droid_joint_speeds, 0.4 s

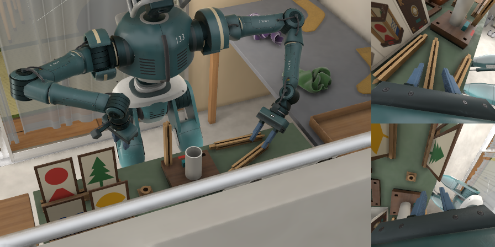R joints 113 57 -107 115 -63 93 116, 350 -230 224, -28 5 -96, -83 -51 21, 32. L joints 41 89 -75 115 -45 31 -84, 361 280 62, 30 -70 -65, -92 -40 0, 46. Torso joints 374. Base. Camera 1559 -474 1378, -70 27 -66, 36 93 0

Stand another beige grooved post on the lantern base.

[0.20, 0.35, -0.07, 0.35, -0.42, 0.12, 0.54, 0.71, 0.00, 0.00, 0.00, 0.00, 0.00, 0.00, 0.00, 0.58, 0.001, 0.000, 0.000, 0.000]
